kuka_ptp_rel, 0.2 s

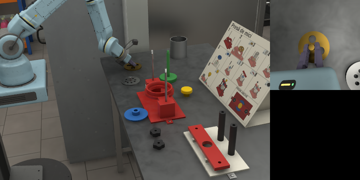R joints -12 50 -10 120 137 43 8, 615 79 18, 64 28 -72, 39 -92 -1, 15. Torso joints 528. Base. Camera 301 -1507 736, 17 86 -47, 97 -22 -5

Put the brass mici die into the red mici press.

PTP_REL {A1 0.36, A2 -3.59, A3 0.12, A4 1.38, A5 -0.81, A6 -2.66, A7 2.13}
GRIP(0.0)
